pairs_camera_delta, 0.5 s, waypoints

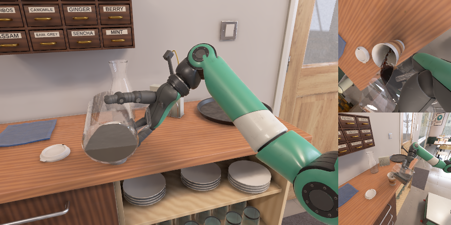R -135 19 578, -89 24 -38, -3 82 57, 107, tips 18 -4 154, 30 123 155, 6 123 155. Camera 1305, -2 -93 -38

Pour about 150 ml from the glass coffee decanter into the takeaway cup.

position x=+0 y=-4 z=+1 rotation rx=-2.9 ry=+0.4 rz=-0.7 grip=-15 thumb thumb_x=+3 thumb_y=+27 thumb_z=+2 index index_x=-1 index_y=-19 index_z=+3 middle middle_x=+0 middle_y=-8 middle_z=+0
